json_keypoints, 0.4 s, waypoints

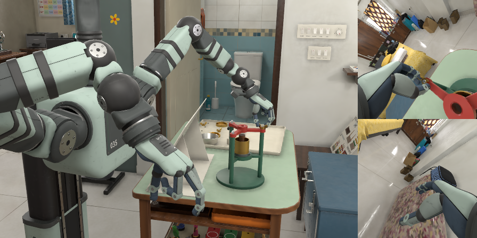R 422 -328 356, 2 0 -100, 98 -18 2, 74, tips 13 -4 105, 20 83 105, 5 83 105, -8 34 55. L 421 564 229, 0 0 -100, -100 4 0, 16, tips 21 -24 104, 18 -55 105, 5 -50 103, -8 -35 48. Base. Camera 644 -878 678, -35 89 -29, 93 36 0
{"right": {"points": [419.6, -328.6, 476.2, 375.2, -319.9, 355.5, 468.0, -336.5, 356.9], "thumb": [12.8, -3.8, 104.6], "index": [20.1, 82.8, 105.1], "middle": [5.3, 83.3, 104.9], "ring": [-8.5, 33.9, 55.3]}, "left": {"points": [421.0, 564.1, 349.3, 403.4, 564.8, 229.2, 439.6, 563.4, 229.4], "thumb": [21.1, -23.7, 103.9], "index": [18.0, -55.4, 105.3], "middle": [4.8, -49.6, 103.0], "ring": [-8.3, -35.3, 47.8]}, "base": [0.0, 0.0, 0.000]}

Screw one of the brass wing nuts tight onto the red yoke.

{"right": {"points": [420.0, -330.1, 475.7, 375.5, -321.1, 355.0, 468.3, -337.7, 356.4]}, "left": {"points": [420.5, 563.4, 349.5, 410.3, 562.8, 229.4, 432.2, 563.0, 229.5], "thumb": [13.6, -31.6, 101.9], "index": [19.0, -50.2, 104.3], "middle": [4.8, -50.8, 103.6], "ring": [-8.3, -35.7, 47.2]}}
